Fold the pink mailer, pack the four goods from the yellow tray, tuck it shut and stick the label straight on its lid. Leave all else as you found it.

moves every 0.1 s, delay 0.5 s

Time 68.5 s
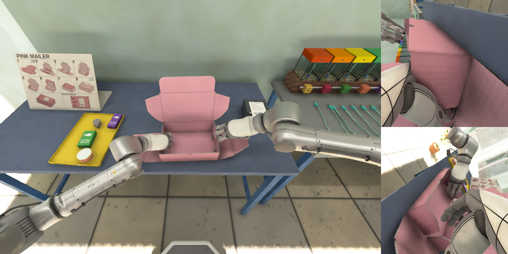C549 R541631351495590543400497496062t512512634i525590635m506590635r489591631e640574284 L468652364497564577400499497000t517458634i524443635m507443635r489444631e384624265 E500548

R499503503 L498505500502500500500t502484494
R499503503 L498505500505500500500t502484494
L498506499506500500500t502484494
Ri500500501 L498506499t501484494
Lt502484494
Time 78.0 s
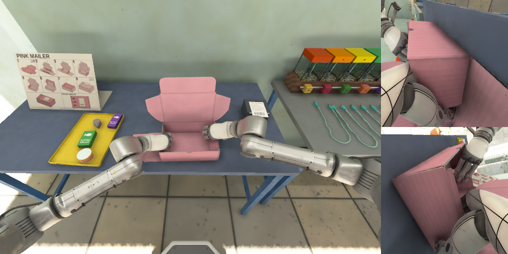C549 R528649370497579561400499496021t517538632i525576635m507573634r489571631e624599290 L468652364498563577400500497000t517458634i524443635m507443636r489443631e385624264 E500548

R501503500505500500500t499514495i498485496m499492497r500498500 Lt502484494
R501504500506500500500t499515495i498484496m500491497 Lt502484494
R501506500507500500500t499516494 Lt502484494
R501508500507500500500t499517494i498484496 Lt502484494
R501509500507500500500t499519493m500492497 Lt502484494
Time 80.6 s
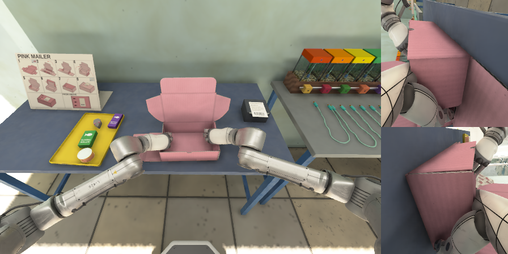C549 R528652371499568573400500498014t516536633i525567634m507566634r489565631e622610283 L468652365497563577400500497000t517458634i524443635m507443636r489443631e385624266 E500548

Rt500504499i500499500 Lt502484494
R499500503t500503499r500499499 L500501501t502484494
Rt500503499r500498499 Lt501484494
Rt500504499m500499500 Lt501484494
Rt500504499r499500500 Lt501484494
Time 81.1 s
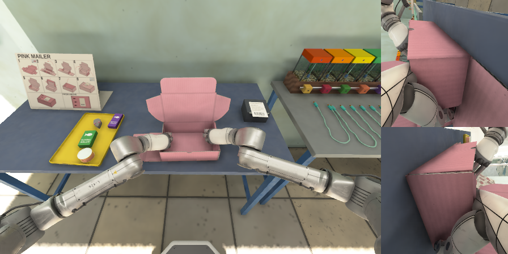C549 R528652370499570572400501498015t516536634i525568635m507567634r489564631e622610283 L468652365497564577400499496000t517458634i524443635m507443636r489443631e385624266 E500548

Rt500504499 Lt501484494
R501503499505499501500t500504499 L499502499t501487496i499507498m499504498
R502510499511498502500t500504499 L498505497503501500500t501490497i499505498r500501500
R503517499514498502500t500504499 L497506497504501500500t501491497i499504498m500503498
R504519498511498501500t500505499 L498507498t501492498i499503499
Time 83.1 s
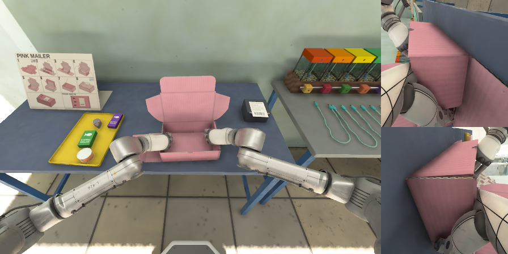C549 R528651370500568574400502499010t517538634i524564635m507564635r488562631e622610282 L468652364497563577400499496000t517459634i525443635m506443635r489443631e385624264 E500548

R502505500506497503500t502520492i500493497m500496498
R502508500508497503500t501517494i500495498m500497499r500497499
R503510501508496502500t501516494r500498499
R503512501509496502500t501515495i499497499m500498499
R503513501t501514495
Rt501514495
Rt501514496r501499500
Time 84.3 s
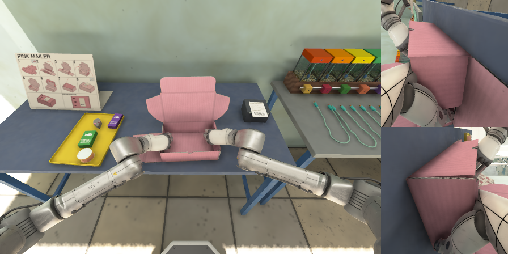C549 R528652370500566575400501499010t516537634i524563634m507563634r488561631e621612281 L468652364497563577400499496000t517459634i525443635m506443636r489443631e385625265 E500548

R503515502t501510497
Rt501509497i500500499
Rt501509498m501500500
Rt501509498
Rt501509498i500500501
Rt501508498i500501501
R504515502511497502500t501508498
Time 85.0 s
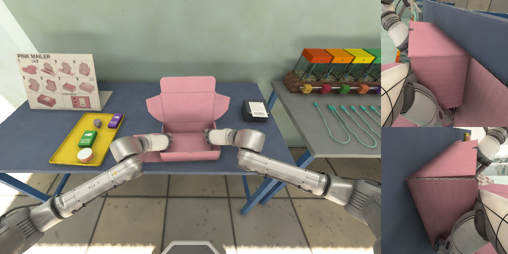C549 R528652370500566575400501499011t516536634i524563634m506563634r489561631e621612282 L468652365497563577400499496000t517459634i525443635m506443636r489443631e385625265 E500548

R504516503t501507498m500501500
R504517503511497503500t501507498
Rt501507498
R504518503t501507498i500501500r500501500
Rt501507498
Rt501507498
Rt501507498r500499500
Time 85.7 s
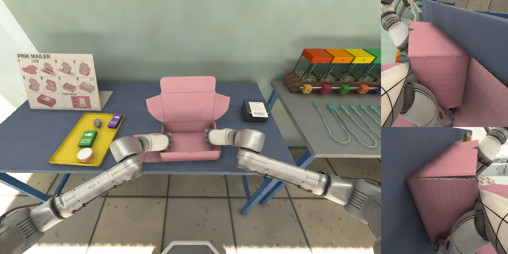C549 R528652371500566575400501498012t516535634i524564634m507563634r489561631e621611282 L468652365496563577400499496000t517459634i525443635m506443636r489443631e385625265 E500548

Rt501507498r500499500
Rt501507498
R504516503t501511497i500498500m500499500
R504514503510497503500t502520494i500493498m500496499r500499499
R504512502508497503500t503530488i499487495m499493497r500498499
R503509502507497503500t503529488
R503506501506497503500t503530487i498488495m499493497r500497499
R503504501505497503500t503529488i498489496
R503502500504497503500t503529488
R502502500t503529488
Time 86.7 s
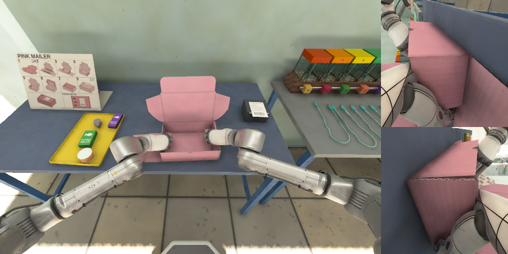C549 R528652370500567574400502499011t516536634i524563634m507563634r489561631e621611282 L468652365496563577400499496000t517459634i525443635m506443636r489443631e385625265 E500548

Rt503528488r500496499
Rt503528488
Rt503528488
Rt502525490i500493498m500496499 Lt502494499r500502499
R501505500506496502500t502521492i500496498m500497499 Lt502494499
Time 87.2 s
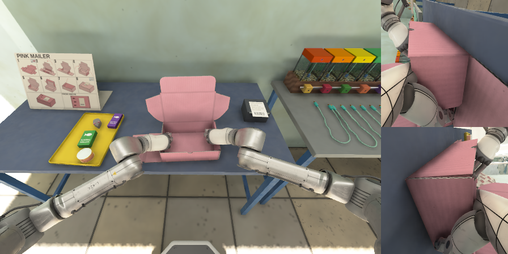C549 R529651370500568573400502499006t517539634i524561633m506561634r489561631e622610282 L468652364497563577400499496000t517459634i525443635m506443636r489443631e385625264 E500548

R501508501508496502500t501518493i500497499m500498499r500497499 Lt503494499
R502511501508497503500t501517494r500498499 Lt503494498
R502513501509497503500t501516494i500498499m500499499 Lt503494498
Rt501515495i500499499 Lt503494498m500501500
Rt501515496i500499500 Lt503494499
Rt501514496r500499500 Lt503494499
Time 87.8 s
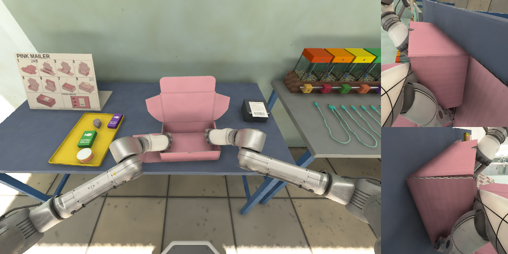C549 R528651370500567575400501499006t517538634i524560633m506561634r489560631e622611281 L468652364497563577400499496000t517459635i525443635m506443636r489443631e385625264 E500548

Rt501514495i500499500 Lt503494498
Rt501514495 Lt503494498
Rt501512496i499500500m501500500 Lt502494498
Rt501511496i500501500 Lt502494498
R502514502t501511497 Lt502494498
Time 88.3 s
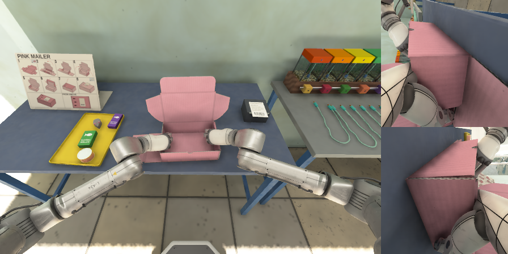C549 R528652370500567575400501499007t516537634i524560633m506561634r489560631e621611282 L468652364496563577400499496000t517459634i525443635m506443636r489443631e385625265 E500548

R502514502511496502500t501510497m500501500 Lt502494498
R503515502t501510497i500501500 Lt502494498
R503515502510497503500t501510497 Lt502494499
Rt501510497 Lt502494499
Rt501510497 Lt502494499
Rt501510497 Lt503494498
Rt501509498i500501501m500500501 Lt503494498
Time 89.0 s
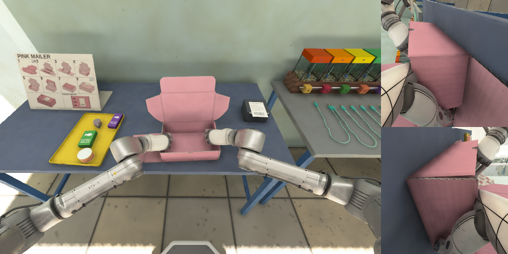C549 R528652370500566575400502498009t516536634i524561634m507561634r489560631e621611282 L468652364497563577400499496000t517459634i525443635m506443636r489443631e385625265 E500548

R503516502t501508498 Lt502494498
R503517503t501507498i500501501m500501501 Lt502494498
R503518503512497502500t501507498i500501500 Lt502494498
R503519503t501507498 Lt502494498
Rt501507498 Lt502494499
Rt501507498 Lt502494499
Rt501507498 Lt502494499
Lt503494498
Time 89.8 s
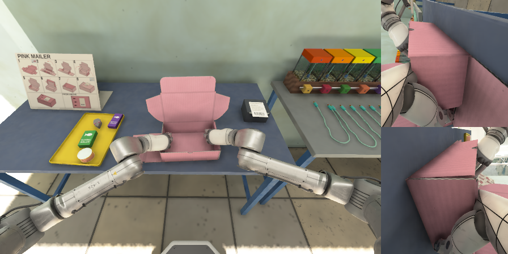C549 R528652371500567574400501498010t516536635i524563635m507562635r489559631e621611282 L468652365496563577400499496000t517459634i525443635m506443636r489443631e385625265 E500548

R503517503512497503500t501511497i500498499m500499499 Lt503494498
R503515503510497503500t502520493i499493498m500496498 Lt502494498
R503512502509497503500t503530488i499488496m499493497r500498499 Lt502494498m500501499
R503509502508497503500t503530488i499490496 Lt502494498
R502507501507497503500t503530487i499491496r500496499 Lt502494499
R502504501506497503500t503529487 Lt502494499
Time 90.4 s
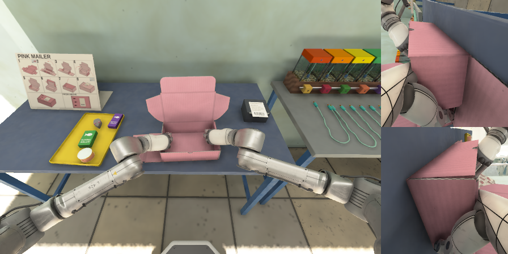C549 R528652371500567574400502498011t516536634i524564634m507563635r489559631e621611283 L468652365496563577400499496000t517459634i525443635m506443636r489443631e385625265 E500548

R502502501505497503500t503529488
Rt503528488r500497499 Lt502494499
Rt503528488 Lt502494499
R502502500504497503500t503528488 Lt502494499
Rt503528488m500495498 Lt502494498
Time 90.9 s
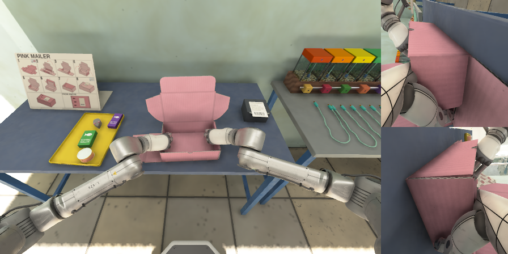C549 R529652370500568573400502498005t517538634i524559633m506560634r489560631e622610283 L468652364497563577400499496000t517459634i525443635m506443635r489444631e385625265 E500548

Rt503528488
R501503500t503525490i499493497m500496498r500497499
R501505501506496502500t502521492i499495499m500497499r500498499
R501508501508496503500t502519493i499497499m500498499
R502511501509497503500t502517494i499498499m500499499
R502512501509497502500t502516494i500499499
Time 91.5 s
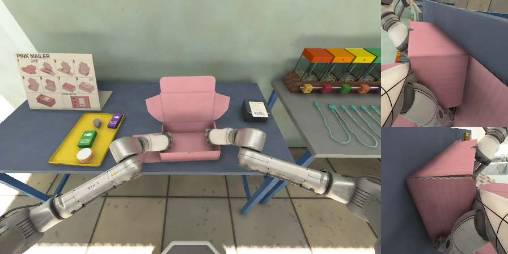C549 R529651370500568574400501499004t517539634i524559633m506560634r489560632e622610282 L468652364496563577400499496000t517459635i525443635m506443635r489444631e385625264 E500548

R502512501t501515495m500499500
Rt501515495i500499500m500499500
Rt501514496
Rt501514496
Rt501509498i500499500r500499500 Lt503488496i499505498m500502499
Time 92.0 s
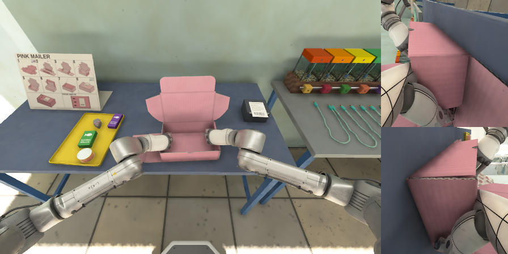C549 R528652370500566575400501499005t516538634i524559633m506560634r489560632e621612281 L468652364497563577400499496000t517459634i525443635m506443635r489444631e385625265 E500548

R502510501507496503500t500502499i500500499m500499500r500499500 Lt504476491i498511496m500506498r500503499
R503508501506496503500t500500499i500501500m500501500r500501500 Lt506465483i496518492m499509496r500505498
R503506501504496503500t500500499 Lt506463481i496519491m499510495r500506497
R503503501502497502500t500500499i500502501m500502500r500502500 Lt506463481m499510495
R503500501500497502500i500502500m500502500r500502500 Lt506463480
R503496500498496502500t500499500i500503500m500503500r500503500 Lt506464481
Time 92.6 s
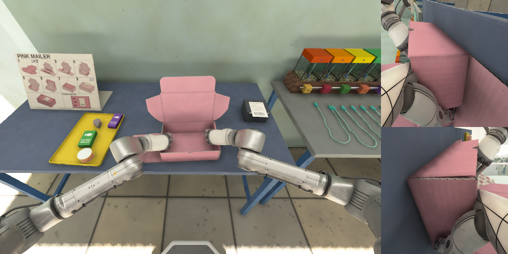C549 R528652370500567575400501499006t516537635i524559634m506560634r489560632e621611282 L468652364497563577400499496000t517459634i525443635m507443635r489444631e385625265 E500548

R503491499494497502500t499494500i500507500m500508500r500508500 Lt506464481
R501486498489498501500t499491500i501513501m500511500r500512500 Lt504475489i499513494m500507497r500503499
R500481497485499500500t498489500i501516501m500513501r500513500 L497506500504501499500t501494498i500503499m500502499r500501500
R499478496482499499500t498489500i501515501m500513501r500514500 Lt500501500i499500500m500499500r500499500
R499477495481499499500t498489500i500513501m500512501r500512500 L498505501i499500500r500499500
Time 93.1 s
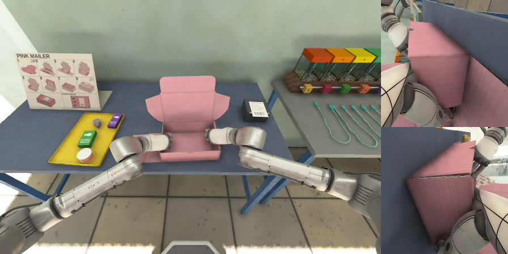C549 R528651370498570571400500497010t516535634i524562634m506562634r489562632e622608283 L468652364497564577400499496000t517457634i523444635m506444635r488444631e385624264 E500548

R499476495480500499500t498489500i500511500m500512500r500512500 L498503501t500500499i499499500m500499500r500498500
R498476495480500499500t498489500i500511500m500511500r500511500 L498500499m500498500r500498500
R496476494480500499500t498489500i500511500m500511500r500511500 L498493494t500502500i500496500m500496500r500496500
R490478492481500499500t499492500m500508500r500509500 L500478487t499507500i501492500m500491500r500491500
R481481490482501499500t499495500 L502464481t499504501i501497500m500496500r500495500
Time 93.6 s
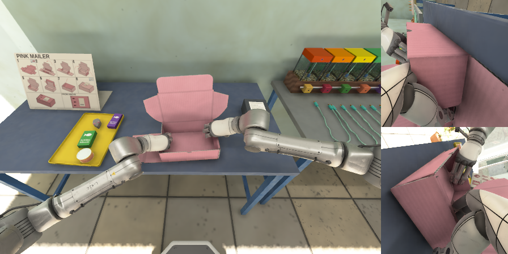C549 R529644368496585553400499495042t514522634i525581635m506579635r489579632e626590294 L468652363498563577400500497000t517459634i523443635m506443635r488444631e384624264 E500548

R465489487485503500500i499500500 L503458482500500500500t499504500i501495500m500495500r500494501
R456499487488505500500i500499500 L501462486496500499500t499505500i501494500m500494500r500494501
R460514489491505499500 L495475494490501498500t499508500i501490500m500491500r500490500
R471527493495503500500 L488487499485501497500t498510500i501489500m500489500r500489500
R482540495498502501500 L484493501482501496500t498511500i501489500m500489500r500489500
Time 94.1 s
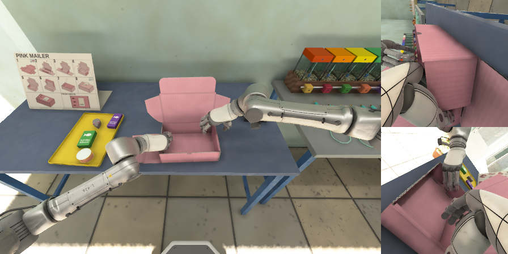C549 R526633363498598521400499495073t511507634i525597635m506595635r489596632e624570305 L468646360498562579400500497011t516464634i523437635m506436635r488437631e383623262 E500548

R491542497500502501500 L484496501481501496500t498511500i500489500m500489500r501489500e480465517
R497534498 L483497502481501496500t499509500i500491500m500491500r501491500
R500523498 L483497502480500496500i500494500
R501515499 L483497502480500496500
R501512499 L483498502480501496500
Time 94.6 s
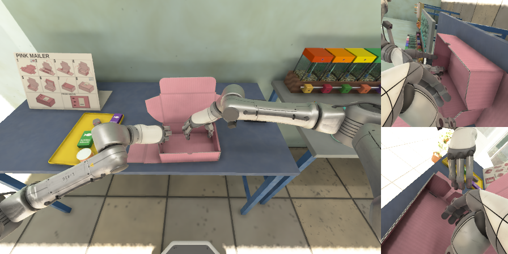C549 R508639357499600503400499502075t511505634i525596635m506596635r489597632e611574315 L466632355501573568400503498032t515474634i525426635m506425635r488425631e375613268 E500548

R500508499 L483498503481501496500
R501510499 L480502504481501494500
Rt500502500 L472511506483501491500
L465520509486500488500
Rt500503501 L460526511489500486500
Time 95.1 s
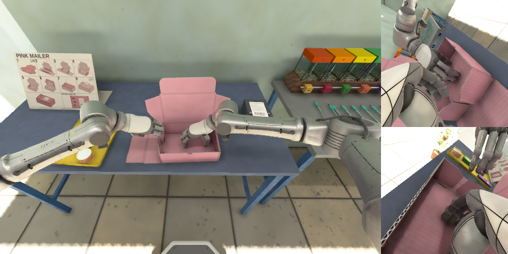C549 R506653357499600503400498504076t511505634i525596635m506596635r489597632e607585314 L457632355508592538401510497053t513484634i525415635m506414635r489414631e366595276 E500548

Rt501504501i500502501m501501501 L462529509492500487500
L473527506495500492500
Rt501505501 L485521502498500497500
L494511500499500500500
Ri499501500 L499503500
